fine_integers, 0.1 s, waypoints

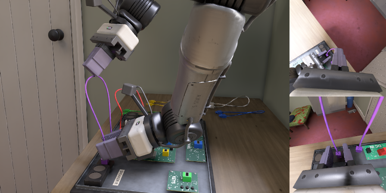R -154 -15 70, -57 72 -40, 78 62 1, 30. L -152 30 240, -71 7 -70, 10 99 0, 0. Base. Camera -476 -478 344, 66 70 -27, 73 -68 1
-15416,-1519,6999,-8778,-18283,-5872,2987,-15181,3050,24017,-1193,-23503,-523,0,0,0,0

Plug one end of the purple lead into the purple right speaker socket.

-13854,-3606,8353,-9681,-17942,-6444,2987,-15173,3028,24008,-1195,-23340,-510,49,15,38,-8
